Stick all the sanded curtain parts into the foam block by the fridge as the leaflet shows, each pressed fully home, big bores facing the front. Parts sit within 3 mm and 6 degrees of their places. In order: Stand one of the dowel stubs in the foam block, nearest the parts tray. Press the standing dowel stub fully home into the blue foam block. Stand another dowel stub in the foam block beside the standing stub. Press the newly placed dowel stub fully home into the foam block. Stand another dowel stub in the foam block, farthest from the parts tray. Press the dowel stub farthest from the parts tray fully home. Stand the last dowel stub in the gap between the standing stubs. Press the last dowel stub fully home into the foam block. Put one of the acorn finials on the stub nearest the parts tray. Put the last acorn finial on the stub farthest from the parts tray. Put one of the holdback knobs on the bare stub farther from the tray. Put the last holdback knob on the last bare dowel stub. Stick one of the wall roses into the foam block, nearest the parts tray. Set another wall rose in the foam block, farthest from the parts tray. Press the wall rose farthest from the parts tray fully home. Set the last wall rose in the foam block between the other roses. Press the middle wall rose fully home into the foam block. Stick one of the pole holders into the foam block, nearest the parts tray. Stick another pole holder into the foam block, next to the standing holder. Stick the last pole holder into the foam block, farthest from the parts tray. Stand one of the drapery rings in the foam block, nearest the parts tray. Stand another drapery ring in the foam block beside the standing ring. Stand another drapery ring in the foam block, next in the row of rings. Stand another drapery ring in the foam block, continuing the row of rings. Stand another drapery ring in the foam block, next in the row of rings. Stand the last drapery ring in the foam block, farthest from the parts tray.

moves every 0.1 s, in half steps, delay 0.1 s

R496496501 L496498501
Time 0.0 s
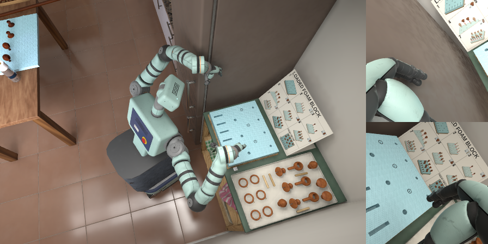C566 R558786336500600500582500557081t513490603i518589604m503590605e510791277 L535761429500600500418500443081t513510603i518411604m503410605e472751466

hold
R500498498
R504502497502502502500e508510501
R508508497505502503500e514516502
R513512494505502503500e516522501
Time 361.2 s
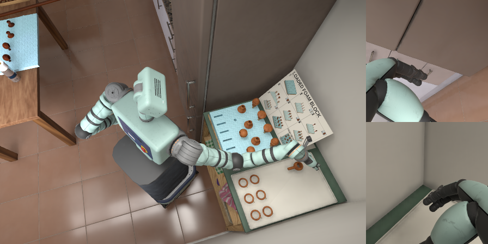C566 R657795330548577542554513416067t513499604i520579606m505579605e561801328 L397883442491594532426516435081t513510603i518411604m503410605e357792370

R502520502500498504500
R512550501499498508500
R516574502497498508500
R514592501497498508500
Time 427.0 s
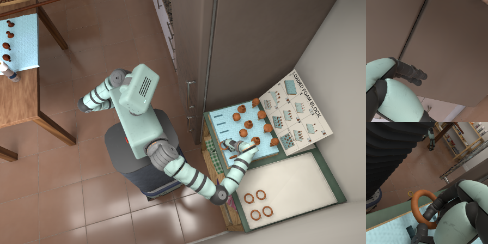C566 R557831357494600503432494573001t515528591i516546592m505537557e535780283 L415883465503594533408516464081t513510603i518411604m503410605e353792410

R501524502502498501500
R498512501
R498502501
hold
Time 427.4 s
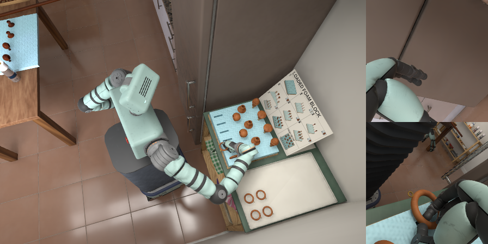C566 R557836357493600504431492572001t515528591i516546592m505537557e534783285 L415883465503594533408516464081t513510603i518411604m503410605e353792410

hold
Rt500501499i500499499
Rt501500500i500499500
Rt500499500i500501500
Rt500498500i500502500
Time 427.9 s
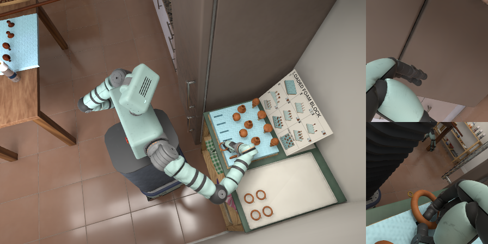C566 R557836357493600504431492572001t515528590i516546592m505537557e534783285 L415883465503594533408516464081t513510603i518411604m503410605e353792410

Rt500497500i500503499
Rt500496500
Rt500493501i499508500m500500502
Rt499493500m500500504
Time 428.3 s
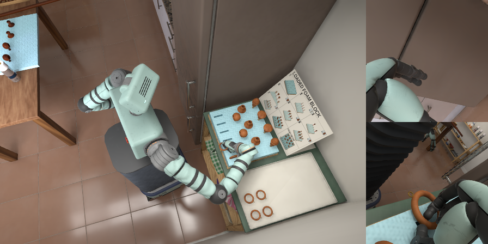C566 R557836357493600504431492572005t515525590i515549591m505537557e534783285 L415883465503594533408516464081t513510603i518411604m503410605e353792410

Rt499494500i499505500m500500504
Rm500500503
hold
Rm500500501
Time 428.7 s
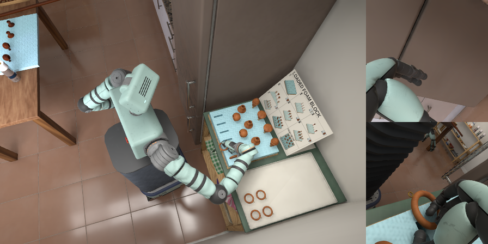C566 R557836357493600504431492572015t514519590i514556591m505536562e534783285 L415883465503594533408516464081t513510603i518411604m503410605e353792410

hold
Rt500500501
hold
R500492500t500501500
R500480500t500501500
R499466498503504503500t500502500
R499452496508510506500t500503500
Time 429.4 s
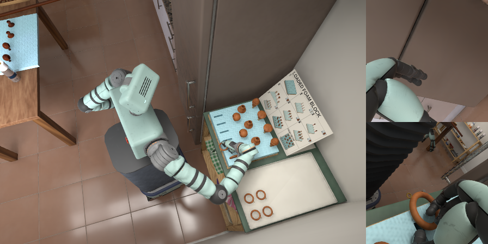C566 R557834357493600504431492572014t514520590i514556591m505536562e534782284 L415883465503594533408516464081t513510603i518411604m503410605e353792410

R498454492513522509500e478504473
R494470491522534515500
R489486488529542517500
R488494487531544517500
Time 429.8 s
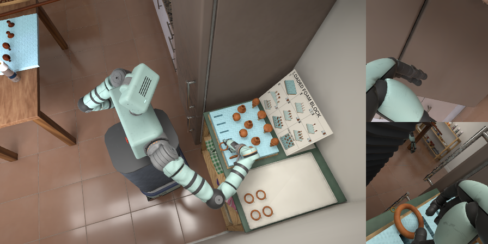C566 R557826356487598516445479581011t514522590i514556591m505536562e529783278 L415883465503594533408516464081t513510603i518411604m503410605e353792410

R487498489533544514500
R487500489534544512500
R487502489536544509500
R485502489536546505500
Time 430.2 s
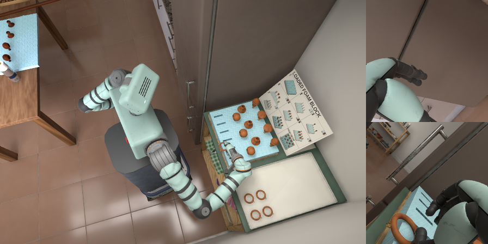C566 R554825354487589544477454586011t514523590i514556591m505536562e514792268 L415883465503594533408516464081t513510603i518411604m503410605e353792410

R485502489535546501500
R483504492537546499500
R483508492536546495500e378572525
R483514492535546493500e375570545
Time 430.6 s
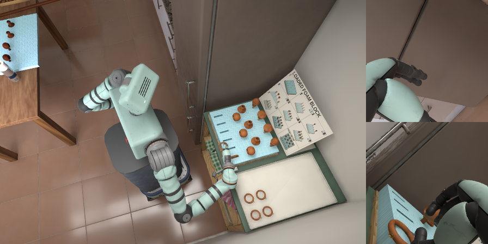C566 R551825352505573568506432573011t514523590i514556591m505536562e491805266 L415883465503594533408516464081t513510603i518411604m503410605e353792410

R486524493531540492500e389560558
R488534495525532492500
R493530498515522494500
R498514501
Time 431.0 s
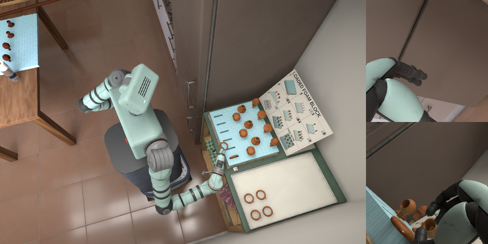C566 R549830351531555577520417551011t514523590i514556591m505536562e467818277 L414883465503594533408516464081t513510603i518411604m503410605e353792410

R501502502502502499500
hold
hold
R509504512498500501500
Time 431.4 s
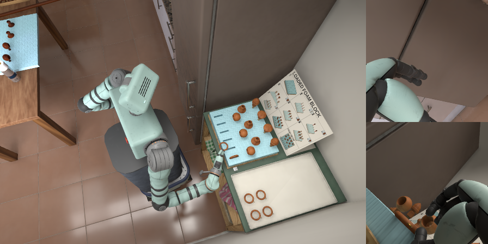C566 R549832351535552578521415548011t514523590i514556591m505536562e464819280 L415883465503594533408516464081t513510603i518411604m503410605e353792410

R517512525
R515514527
R512510522
R505506513
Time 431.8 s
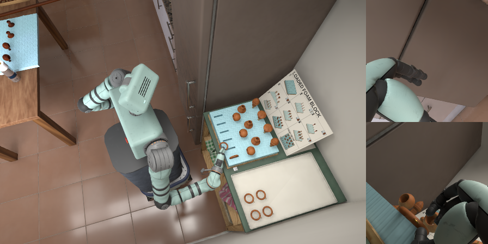C566 R551834354535553577521415548011t514523590i514556591m505536562e467821282 L415883465503594533408516464081t513510603i518411604m503410605e353792410

hold
hold
hold
hold
hold
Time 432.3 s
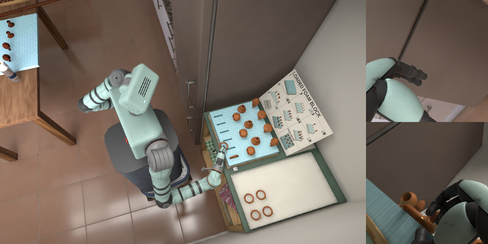C566 R552835356535553577521415548011t514523590i514556591m505536562e468822283 L415883465503594533408516464081t513510603i518411604m503410605e353792410

R504498501
hold
hold
R500500500
hold
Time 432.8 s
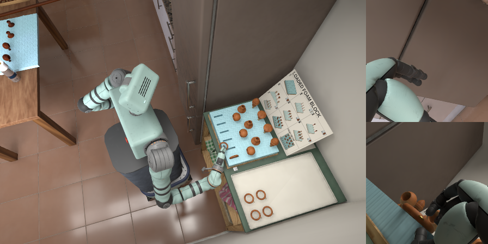C566 R552835356535553577521415548011t514523590i514556591m505536562e468822283 L415883465503594533408516464081t513510603i518411604m503410605e353792410

hold
R500496500
hold
hold
hold
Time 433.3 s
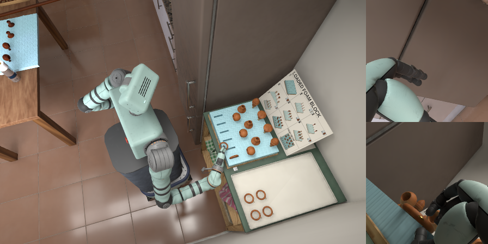C566 R552835356535553577521415548011t514523590i514556591m505536562e468821283 L415883465503594533408516464081t513510603i518411604m503410605e353792410

Rt501504500i501495500
hold
Ri500495500
Rt500502500i500495500
Rt500502500i501495500
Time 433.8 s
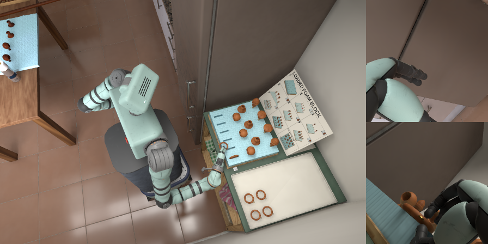C566 R552835356535553577521415548005t515526590i515551592m505536562e468821283 L415883465503594533408516464081t513510603i518411604m503410605e353792410

Rt500502500i501495500
Rt500502500i501495500
Rt500499500i500499500
Rt500502498i500498498m500500499
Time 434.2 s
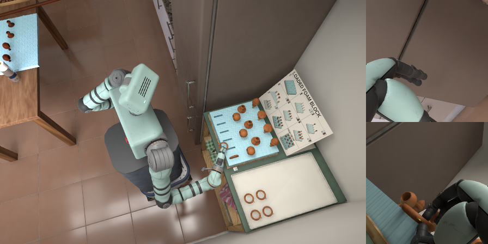C566 R552835356535553577521415548001t515528591i516546592m505536562e468821283 L415883465503594533408516464081t513510603i518411604m503410605e353792410

Rm500500497
R502494499t500504498i500497498
R502488499t500504499m500500497
R501484502m500500497
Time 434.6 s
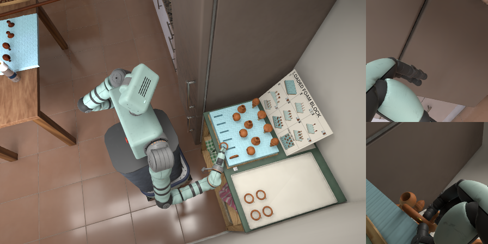C566 R552834356535553577521415548001t515528590i516546591m506536559e468821283 L415883465503594533408516464081t513510603i518411604m503410605e353792410

R501480502
R501482502m500500498
hold
hold
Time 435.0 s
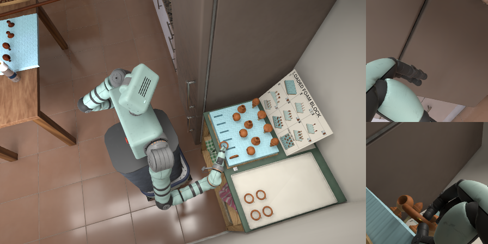C566 R552831356535553577522415549000t514528590i516546591m506537556e468821282 L415883465503594533408516464081t513510603i518411604m503410605e353792410

hold
R504476501493496506500
R508454500486492510500
R513452501473486517500
R516458504463480524500e607414418
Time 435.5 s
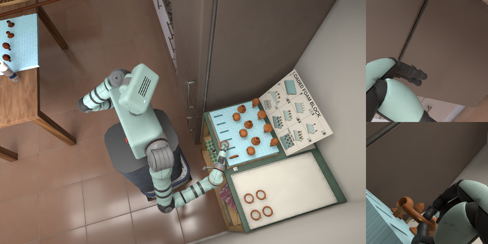C566 R553826356531559575523419554000t514528590i516546591m506537556e473817276 L415883465503594533408516464081t513510603i518411604m503410605e353792410

R518470506459476523500e620402438
R518480506456476522500e620398461
R518486506454476522500e614404485
R518490506454476520500
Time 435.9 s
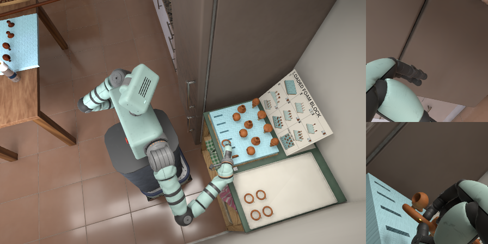C566 R555821356507583556524444579000t514528590i516546591m506537556e498796262 L415883465503594533408516464081t513510603i518411604m503410605e353792410

R516490506453476516500
R516492506452476513500
R517494508451476511500
R515494509451476509500
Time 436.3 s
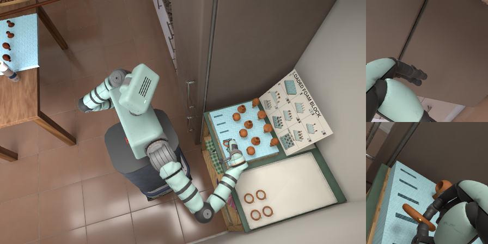C566 R558820356488597522512479597000t514528590i516546591m506537556e520779266 L415883465503594533408516464081t513510603i518411604m503410605e353792410

R513494509450476507500
R513496509450476505500
R512496507451476502500
R510496508450476499500
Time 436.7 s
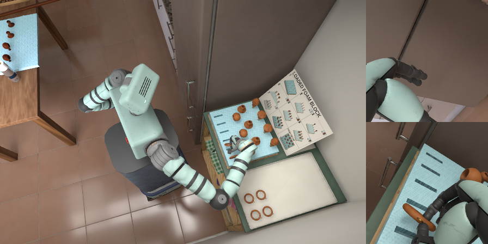C566 R561821356482597482494518598000t514529590i516546591m506537556e536771280 L415883465503594533408516464081t513510603i518411604m503410605e353792410

R511498510450476497500
R509502510453478496500
R506508507464482495500
R503514503476486494500
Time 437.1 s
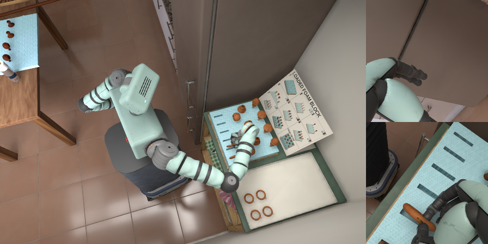C566 R564821356489583445478552583000t514529590i516546591m506537556e546764297 L415883465503594533408516464081t513510603i518411604m503410605e353792410

R501510502487492497500
hold
hold
hold
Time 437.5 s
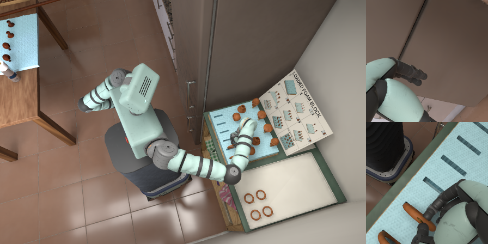C566 R565823356494576435474562574000t514529590i516546591m506537556e548763303 L415883465503594533408516464081t513510603i518411604m503410605e353792410

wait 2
R496496501
hold
R496498499
hold
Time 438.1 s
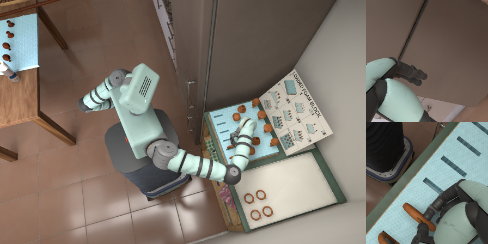C566 R565823356495576435474562574000t514529590i516546591m506537556e548763303 L415883465503594533408516464081t513510603i518411604m503410605e353792410

hold
R500504500496500499500
R501512502489498499500
R501514502
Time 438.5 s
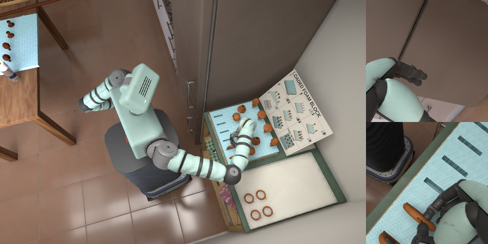C566 R565824356495575434475563573000t514529590i516546591m506537556e548763303 L415883465503594533408516464081t513510603i518411604m503410605e353792410

R498514501498500499500
R496516499
R496516499
R498514499
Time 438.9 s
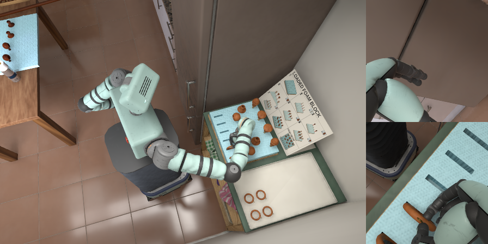C566 R565828357495572431475566571000t514529590i516546591m506537556e548765305 L415883465503594533408516464081t513510603i518411604m503410605e353792410

R498512499
R498506501
R498500501
hold
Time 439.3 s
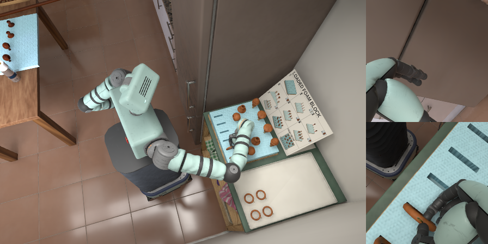C566 R565830356496572431475566571000t514528590i516546591m506537556e548767306 L415883465503594533408516464081t513510603i518411604m503410605e353792410

hold
Rt501502500i500498500
Rt500501500i500499500
Rt500499500i500501500
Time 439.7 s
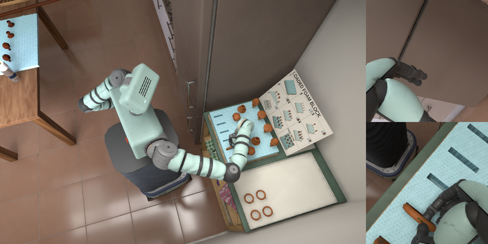C566 R564830356496572431475566571001t515528590i516546591m506537556e548767306 L415883465503594533408516464081t513510603i518411604m503410605e353792410

Ri500502500
Rt500498500i500502500
Rt500498500i500503500
Rt500494501i499507500m500500501
